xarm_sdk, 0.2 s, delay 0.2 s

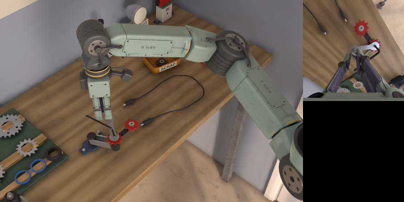R 775 -3 116, 0 0 -100, -49 87 0, 16. Camera 360 633 940, 27 -63 -72, -92 -39 0
arm.set_servo_cartesian([774.5, -2.6, 115.8, 179.9, -0.2, -150.6])
arm.set_gripper_position(114)

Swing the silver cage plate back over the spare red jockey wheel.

arm.set_servo_cartesian([769.7, -5.5, 104.3, 179.9, -0.1, -150.8])
